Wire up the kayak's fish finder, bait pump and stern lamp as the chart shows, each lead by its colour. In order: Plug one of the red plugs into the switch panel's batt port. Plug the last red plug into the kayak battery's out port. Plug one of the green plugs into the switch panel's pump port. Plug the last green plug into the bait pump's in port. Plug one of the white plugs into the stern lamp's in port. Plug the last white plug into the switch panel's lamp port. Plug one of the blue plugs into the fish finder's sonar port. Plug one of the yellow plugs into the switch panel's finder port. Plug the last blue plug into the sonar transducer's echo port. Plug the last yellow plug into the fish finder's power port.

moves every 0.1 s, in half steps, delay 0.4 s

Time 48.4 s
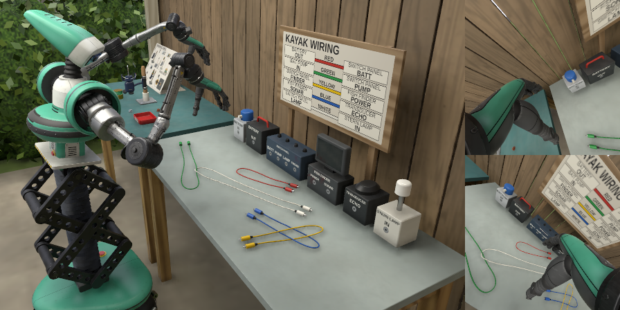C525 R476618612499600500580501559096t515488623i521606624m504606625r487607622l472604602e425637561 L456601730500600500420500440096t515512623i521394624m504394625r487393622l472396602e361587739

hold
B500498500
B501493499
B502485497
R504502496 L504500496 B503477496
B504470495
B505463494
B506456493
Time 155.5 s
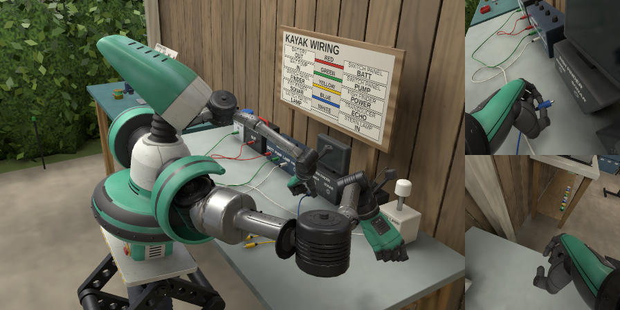C525 R598668470524591534547520414013t517528606i517567607m506543574r490540566l479539560e538607400 L567686574540592501548480414001t519465606i519443608m506455563r490457556l478458551e488606582

L516506509
L533512514498500502500
L541516518
L539512518i502511493m500500501r500500501
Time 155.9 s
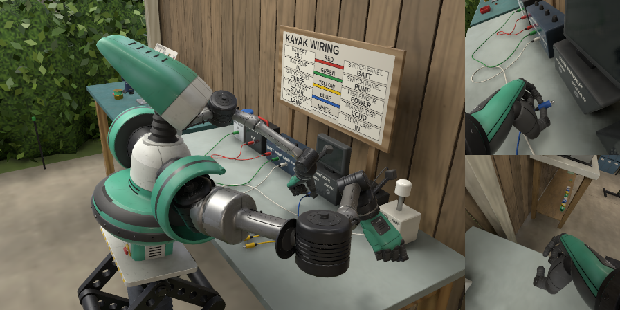C525 R598668470524591534547520414013t517528606i517567607m506543574r490540566l479539560e538607401 L567686574540592501547480414002t518466606i518443608m506455562r490457555l478458550e488607582

L531506517500498500500t501487493i503513491l500500501
L525500513
L518500509t500491495i502510494
L516498507
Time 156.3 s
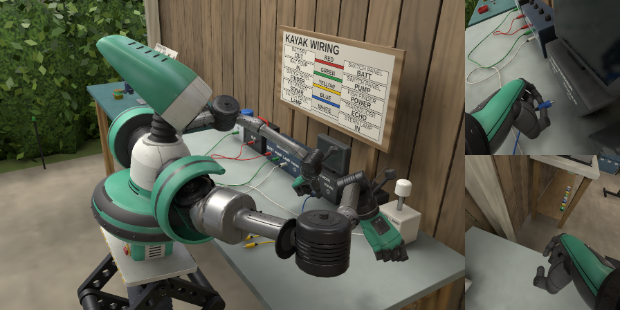C525 R598668470524591534547520414013t517528606i517567607m506543574r490540566l479539560e538607401 L571688577539592500548480414002t519466606i518443608m506455562r490457555l478458550e491610579

L512498507
L508498506
L506500504500498500500t501490495
L510500504500496500500t502488494i503513492
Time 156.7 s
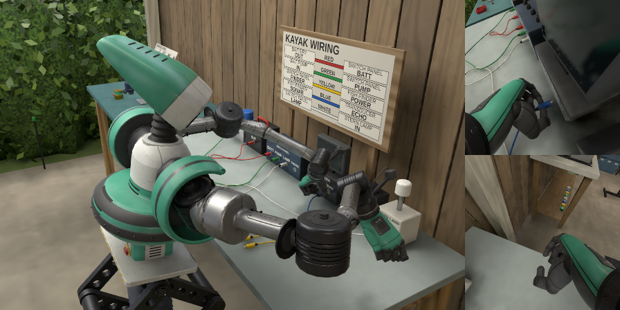C525 R598668470524591534547520414013t517528606i517567607m506543574r490540566l479539560e538607401 L578690580538592500549480415002t518466606i518443608m506455563r490457556l478458551e493614575

L514500505500494500500t502485492i503515490
L518498507500492500500t503483491i504517489
L518498509500494500500t503481489i504519487
L518500509t504480488i505521486
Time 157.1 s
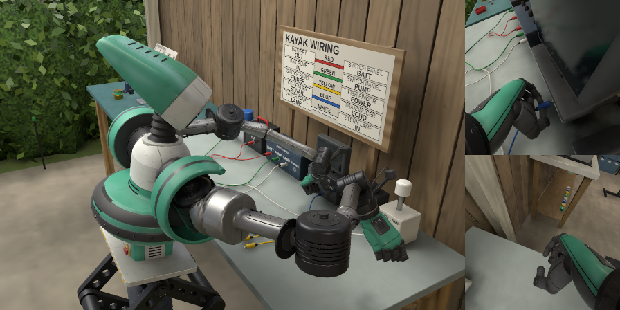C525 R598668470524591534547520414013t517528606i517567607m506543574r490540566l479539560e538607401 L579689581538592501549480415002t518466605i518443608m506455563r490457556l478458551e494615573

L516500507e507522482
L514500507500500500500t504480488
hold
hold
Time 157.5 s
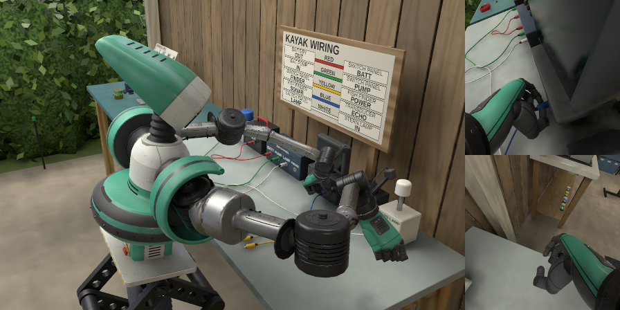C525 R598668470524591534547520414013t517528606i517567607m506543574r490540566l479539560e538607401 L581689582538593502553480418001t517465605i518443607m506455563r490457556l478458551e496618568

hold
L508500504500504498500
L502500502502508498500
L496500498502508500500
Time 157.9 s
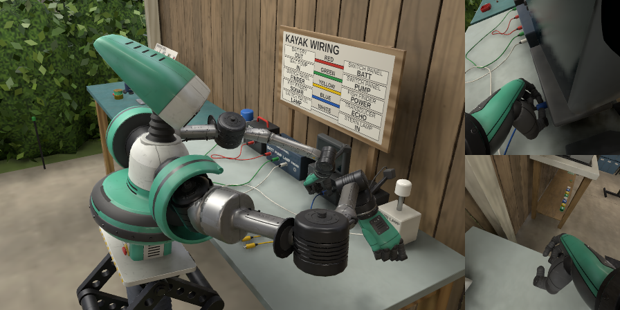C525 R598668470524591534547520414013t517528606i517567607m506543574r490540566l479539560e538607401 L581689582537593502554480418001t515464605i518442608m506455563r490457556l478458551e496620567

L492500496500506500500
hold
Lt502481488i504519487
L496500496500502500500t502480487
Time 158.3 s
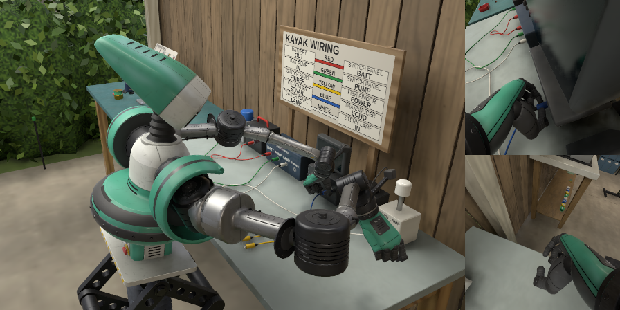C525 R598668470524591534547520414013t517528606i517567607m506543574r490540566l479539560e538607401 L581689582538592502552480417001t515464605i518442608m506455563r490457556l478458551e495619570

Li505520485
hold
hold
L498498500
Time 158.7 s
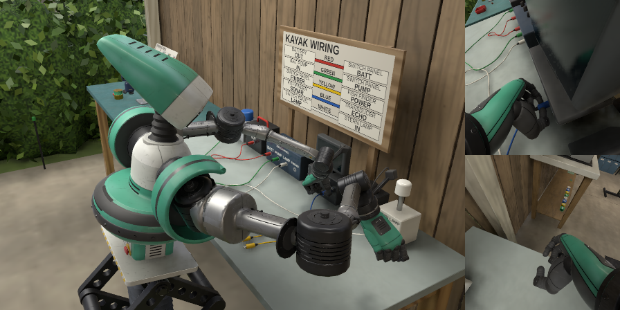C525 R599668470524591534547520414013t517528606i517567607m506543574r490540566l479539560e538607401 L581689582539592501549480415001t517465605i518443608m506455563r490457556l478458551e494617572

hold
hold
hold
L498498500
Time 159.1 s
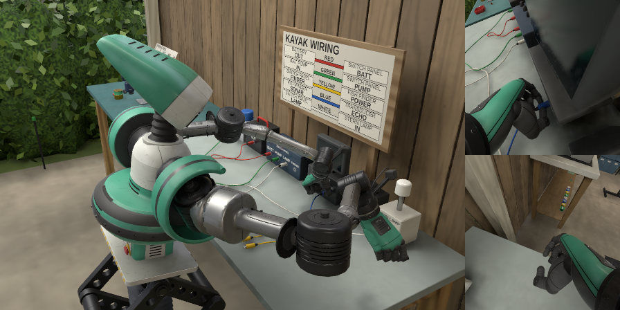C525 R599668470524591534547520414013t517528606i517567607m506543574r490540566l479539560e538607401 L581689582539592501549480415001t518465605i518443608m506455563r490457556l478458551e494617573

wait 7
Lt501483490i504517489
Lt500493496i501507496
L498500498t500501500i500500501
Li500499500
Lt500502500i500499500
Lt500503500i500499499
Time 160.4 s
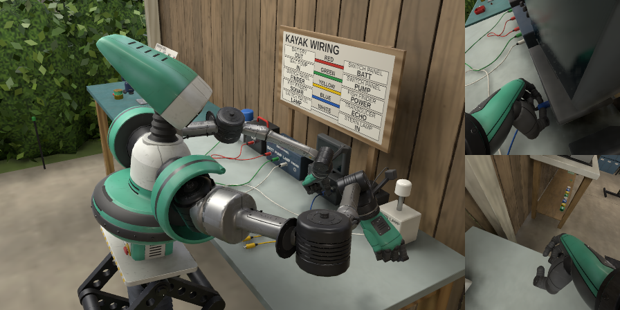C525 R598668470524591534547520414013t517528606i517567607m506543574r490540566l479539560e538607401 L581689582539592501549480415001t517465606i518443608m506455563r490457556l478458551e494617572

Lt500505500i500495499m500500501r500501501l500500501
Lt500507500i499492499m500501505r500502503l501502503
L500498500t500504501m500502507r500503504l501503505
Li499497500m500502508r500502506l501501503
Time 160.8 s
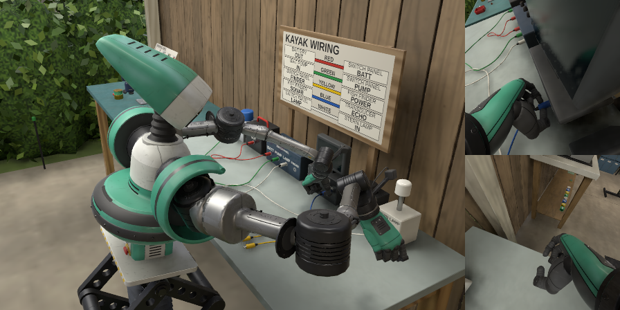C525 R598668470524591534547520414013t517528606i517567607m506543574r490540566l479539560e538607401 L581689582539592501549480415005t517467606i518440608m506455563r490457556l478458551e494617572

Lt500499500m500500506r500500504l500500502
Lr500500504l500500502
L500498500i500501500m500500502
L500488500r500500502l500500502
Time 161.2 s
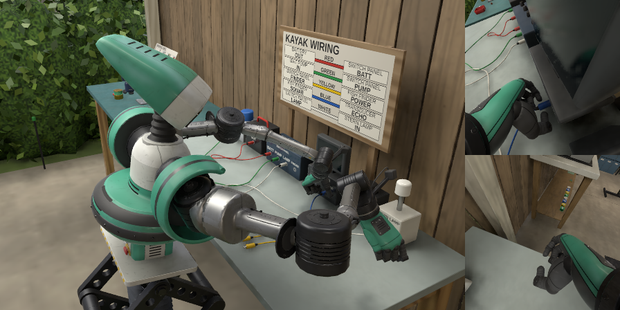C525 R598668470524591534547520414013t517528606i517567607m506543574r490540566l479539560e538607401 L581689581539592501549480415014t517473606i517433607m506456567r490459559l478460554e494618573

L496474498m500500501r500500502
L482458491l501500501
L463452482
L447464471500494500500l501501501
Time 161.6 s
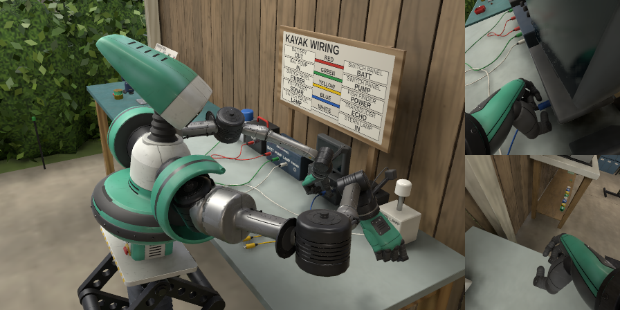C525 R598668470524591534547520414013t517528606i517567607m506543574r490540566l479539560e538607401 L581689581539592501549480415013t517473606i517433607m506456573r490460564l478460557e494617573

L434482461500484502500
L440494459502466502500
L452498460502450504500
L460498460502438504500
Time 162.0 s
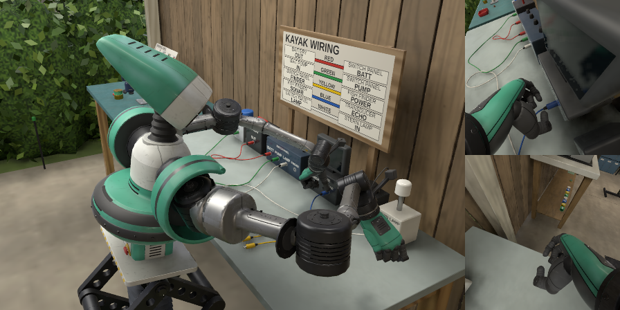C525 R599668470524591534547520414013t517528606i517567607m506543574r490540566l479539560e538607401 L577682580539592501549480415012t517472606i517433607m506457574r490460566l479460558e492612577

L460498458504432504500
L458498458504430504500
L458498458502430506500
L458498460502430506500
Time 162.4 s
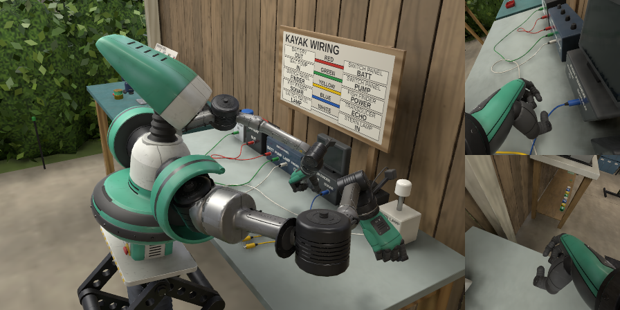C525 R598668470524591534547520414013t517528606i517567607m506543574r490540566l479539560e538607401 L565680571536592512569482430012t517472606i517433607m506457574r490460566l479461559e491609579

L460500460502430504500e509536478
L460502460502430504500
L460502462500430506500
L460502462500430506500
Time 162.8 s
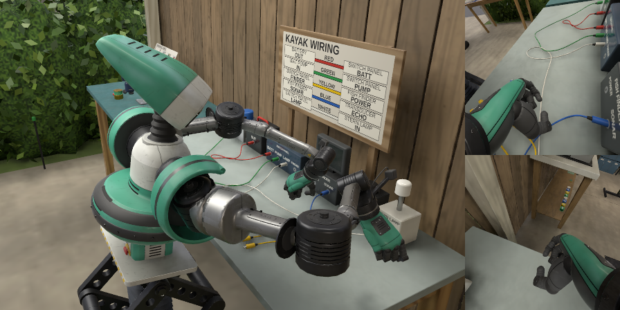C525 R598668470524591534547520414013t517528606i517567607m506543574r490540566l479539560e538607401 L556679564524593529594485471012t517472606i517433607m506457574r490460566l479461559e495613572

L460502464498430504500e495502516
L458504464498430504500e489496531
L458504464498430504500
L458508464498430504500
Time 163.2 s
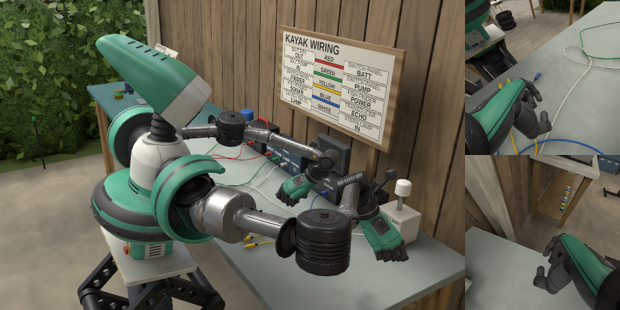C525 R598668470524591534547520414013t517528606i517567607m506543574r490540566l479539560e538607401 L547679556504593537598489519012t517472606i517433607m506457574r490460566l479461559e496619568

L460508464496430504500
L460508464496430504500
L458510464494430502500
L458510466494430502500
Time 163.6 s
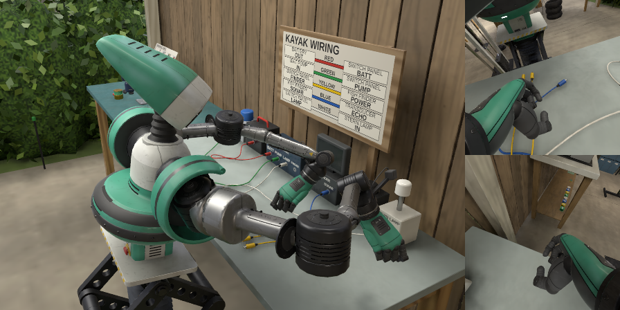C525 R598668470524591534547520414013t517528606i517567607m506543574r490540566l479539560e538607401 L538680548484593533578491562012t517472606i517433607m506457574r490460566l479461559e494620573

L456512466494430502500
L456512464494430500500
L456512464494430500500
L460512468494434500500
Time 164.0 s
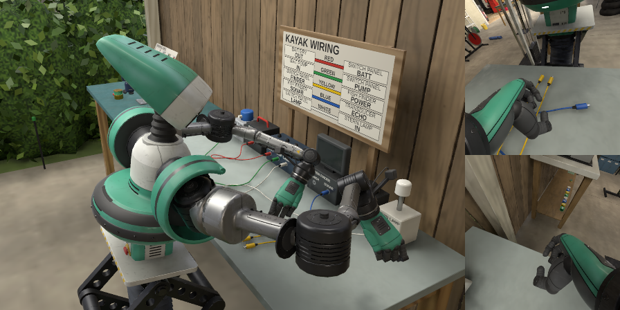C525 R598668470524591534547520414013t517528606i517567607m506543574r490540566l479539560e538607401 L530682540468593519539494592012t517472606i517433607m506457574r490460566l479461559e487623585

L463512472496442498500
L473508479496458498500
L483504487496476498500
L494502494498490500500
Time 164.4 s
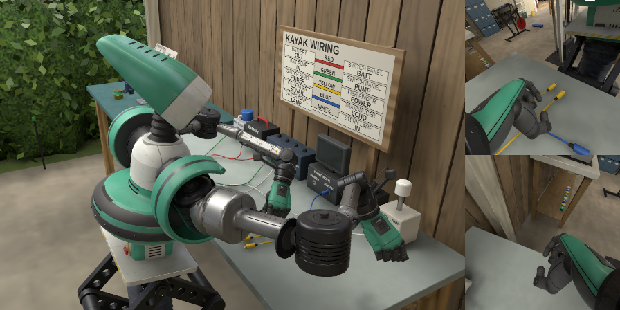C525 R598668470524591534547520414013t517528606i517567607m506543574r490540566l479539560e538607401 L522684533463593502498497600012t517472606i517433607m506457574r490460566l479461559e474625599

hold
hold
hold
hold
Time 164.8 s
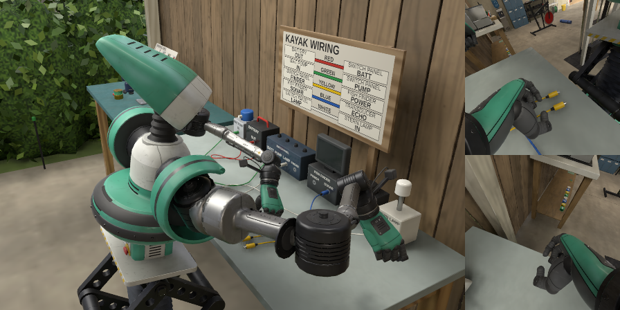C525 R598668470524591534547520414013t517528606i517567607m506543574r490540566l479539560e538607400 L517686528465593488467500594012t517472606i517433607m506457574r490460566l479461559e463626606

hold
hold
L500498502
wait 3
L492504498
L484510497
L470522493
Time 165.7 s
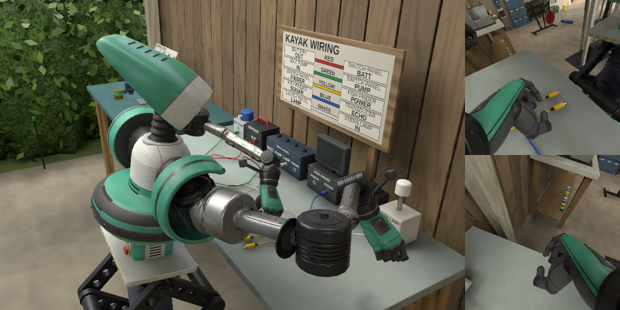C525 R598668470524591534547520414013t517528606i517567607m506543574r490540566l479539560e538607401 L517686528465593488467500594012t517472606i517433607m506457574r490460566l479461559e463626606

L461528490
L464528492498500500500
L476520495
L490520496
L498522498
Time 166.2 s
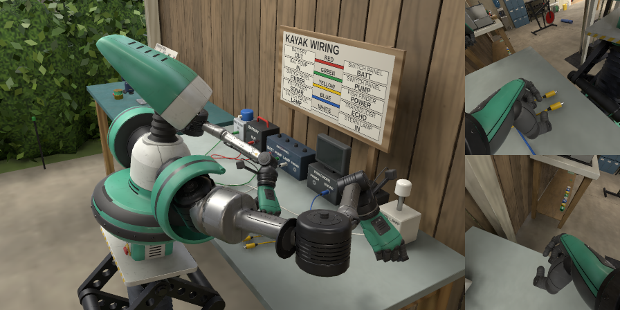C525 R598668470524591534547520414013t517528606i517567607m506543574r490540566l479539560e538607401 L514688527465593488467500594012t517472606i517433607m506457574r490460566l479461559e461626607

L500522498
L500516498
L500512498
hold
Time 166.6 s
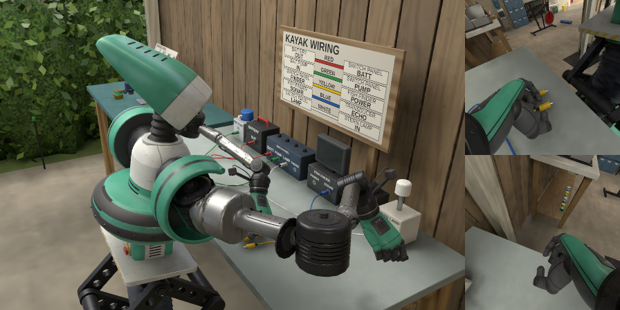C525 R598668470524591534547520414013t517528606i517567607m506543574r490540566l479539560e538607401 L509693526465593487467500594012t517472606i517433607m506457574r490460566l479461559e459628608

L500502498
hold
L500500500
hold
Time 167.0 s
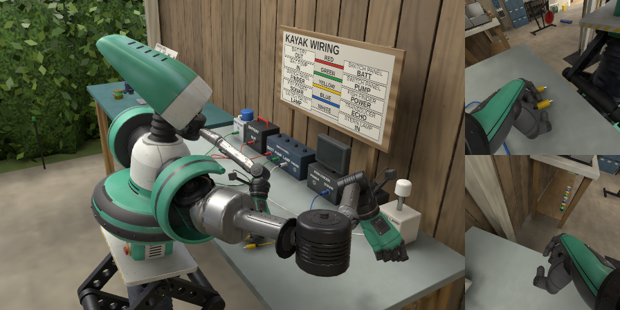C525 R598668470524591534547520414013t517528606i517567607m506543574r490540566l479539560e538607401 L509697526465593487467500594012t517472606i517433607m506457574r490460566l479461559e459630607

hold
L500500500
hold
L500502500
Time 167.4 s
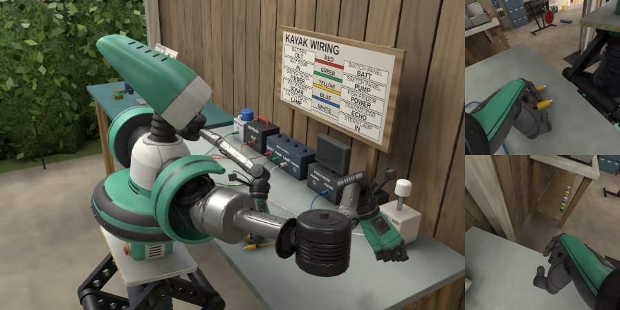C525 R598668470524591534547520414013t517528606i517567607m506543574r490540566l479539560e538607401 L509698525465593487467500594012t517472606i517433607m506457574r490460566l479461559e459630607

hold
L500502500
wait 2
Lt499501501
hold
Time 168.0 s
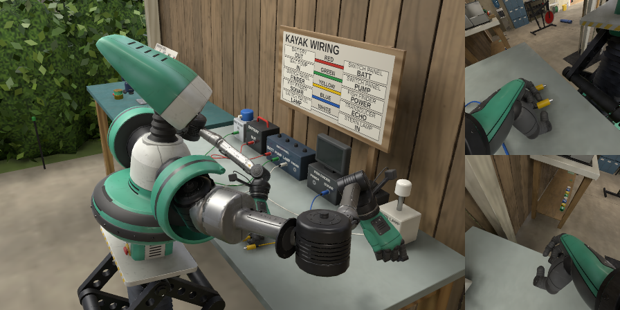C525 R598668470524591534547520414013t517528606i517567607m506543574r490540566l479539560e538607401 L509698526465593487467500594012t518472606i517433607m506457574r490460566l479461559e459630607

L500502496t500495501i501505501
L502502492i501505500
L502502490t500496500i501505500
Lt499498500i500505500
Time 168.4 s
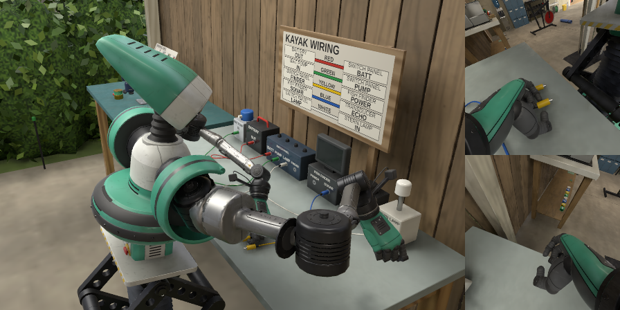C525 R598668470524591534547520414013t517528606i517567607m506543574r490540566l479539560e538607401 L509698526465593487467500594012t518472606i517433607m506457574r490460566l479461559e459630607

Li500505500
Lt499498500i500505500
Lt500498498i501504498
Lt501489494i502511493m500500497r500500497l500500498
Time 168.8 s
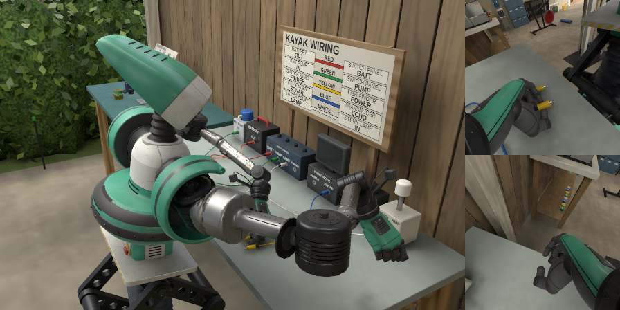C525 R598668470524591534547520414013t517528606i517567607m506543574r490540566l479539560e538607401 L509698524465593487467500594006t518468606i518439608m506457574r490460566l479461559e460631606

Lt502481488i504518487
Lt502484492i503515491m500500497r500500497l501500497
Lt501490495i502510494m500500497r500500497
Lt501493497i501508496m500500497r500500497l501499498
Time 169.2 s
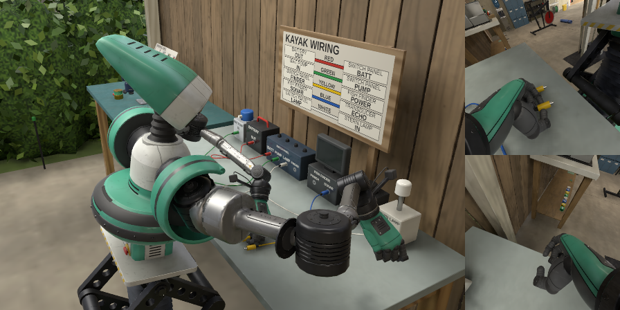C525 R598668470524591534547520414013t517528606i517567607m506543574r490540566l479539560e538607401 L509698524465593487467500594003t518467606i518442608m506457574r490460566l479461559e461631606

Lm500500497r500500497l500500498
Lm500500497r500500497l500500498
L500494500
L500486500m500500497r500499497l500499498
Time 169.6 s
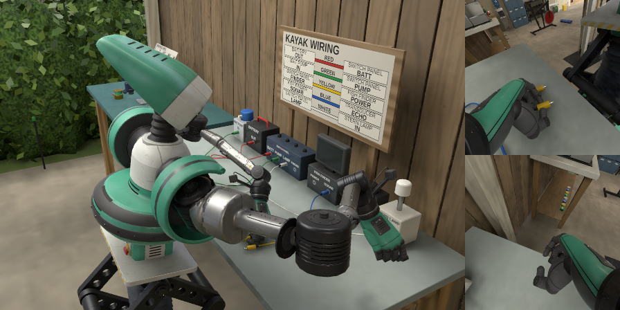C525 R598668470524591534547520414013t517528606i517567607m506543574r490540566l479539560e538607401 L509698524465593487467500594001t518466605i519443607m506456570r490460562l479461556e460631606

L500466500
L500452502
L502448508500506500500m500499498r500499499l500499499
L507458518500516500500
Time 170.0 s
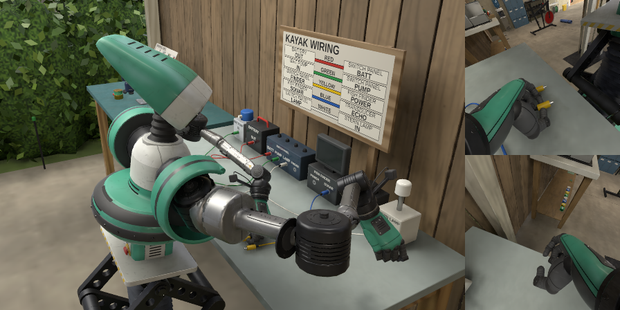C525 R598668470524591534547520414013t517528606i517567607m506543574r490540566l479539560e538607401 L509698524465593487467500594001t518466605i518442607m506456566r490460559l479461554e460631606

L514470535502534500500
L521480553502552500500r499499499l500499499
L525484567504564500500t501492496i502510495
L528486573504568500500t501489494i502512493r500499499
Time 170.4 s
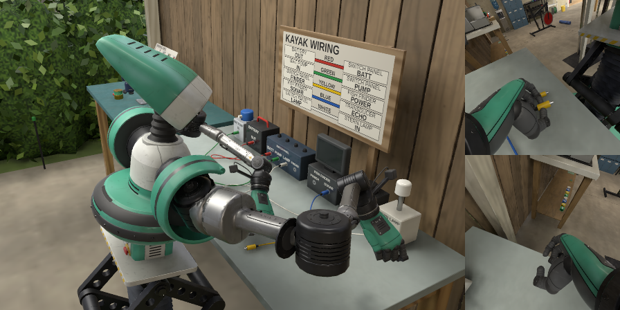C525 R598668470524591534547520414013t517528606i517567607m506543574r490540566l479539560e538607401 L509690525465593488468500595001t518466606i518442607m506456564r490459557l478459552e460627607

L528486573504570500500t501487493i503514492
L526486573504572500500t501485491i503515490r500499500
L526488575504572500500t502483489i504517488
L526490575504572498500t502481488i504519487
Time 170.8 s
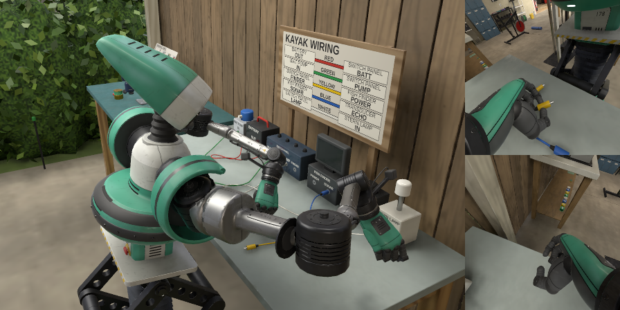C525 R598668470524591534547520414013t517528606i517567607m506543574r490540566l479539560e538607401 L513684537464593503505499600002t518466606i518442607m506455563r490458556l478458551e466626604

L526492575504570498500e535470470
L524494575504572498500e535448470
L524494577504572498500e529434473
L524496577502572498500e521434475
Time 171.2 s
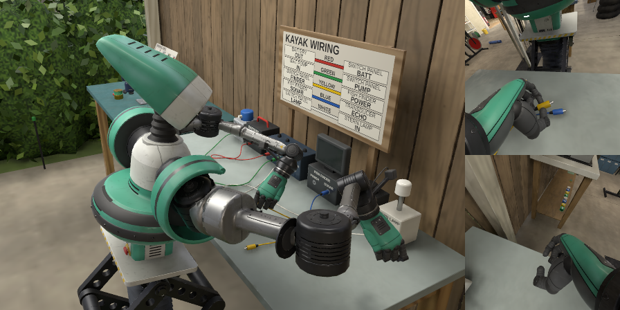C525 R598668470524591534547520414013t517528606i517567607m506543574r490540566l479539560e538607401 L519682553470593521551497586001t518465605i519443607m506455563r490457556l478458551e475623598

L526498579502570498500e511444481
L526500579502570498500e502462492
L524506579502572496500e492478506
L522506579500572496500e483482517
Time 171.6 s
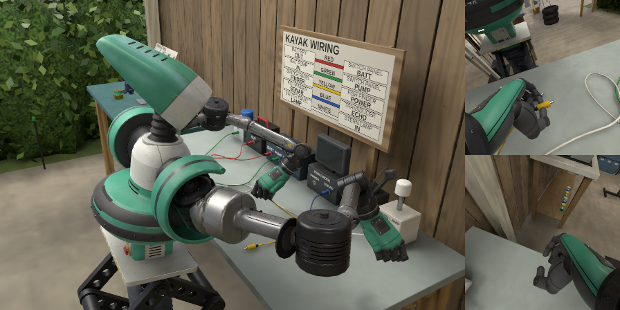C525 R598668470524591534547520414013t517528606i517567607m506543574r490540566l479539560e538607401 L523681566484593532583495556001t518465605i519443607m506455563r490457556l478458551e481614592

L524508579500572496500e477480521
L524508579500570496500
L524510579500570498500
L524512581500572498500e458498538
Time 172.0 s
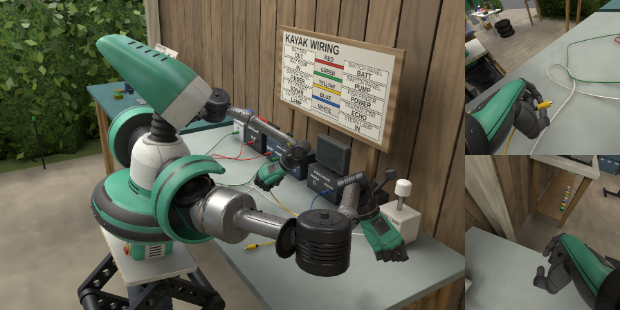C525 R598668470524591534547520414013t517528606i517567607m506543574r490540566l479539560e538607401 L530681584505593536600492505001t518465605i519443607m506455563r490457556l478458551e482606591

L526514581500572496500e452498540
L524516579498570496500e450496538
L524512573498566498500e448500537
L521512563498560498500e448514537
